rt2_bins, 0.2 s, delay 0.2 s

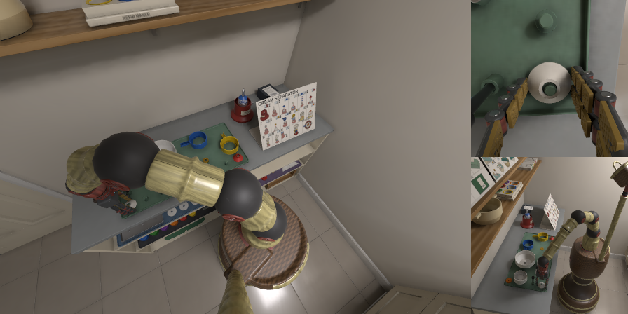R 535 408 31, 0 0 -100, -97 25 0, 57. Base. Camera 29 151 820, 40 -35 -85, -66 -75 1

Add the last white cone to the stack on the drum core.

0 128 128 128 129 127 128 159 128 128 128
